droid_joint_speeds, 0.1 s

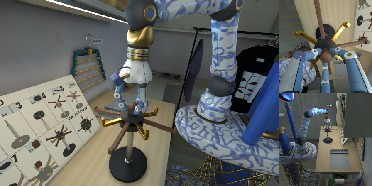R joints -42 21 6 88 -3 71 89, 383 345 1109, 1 -1 -100, 77 -64 1, 25, tips 0 -21 146, 18 10 146, -19 10 146. Torso joints 572. Base. Camera 278 676 1316, 24 -88 -41, -95 -30 9

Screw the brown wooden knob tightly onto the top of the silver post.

[-0.23, 0.00, -0.33, -0.01, 0.17, 0.00, 1.91, 0.92, 0.000, 0.000, 0.000, 0.000, 0.000, 0.000, 0.000, 0.000, 0.000, 0.000, 0.000, 0.000, 0.00]
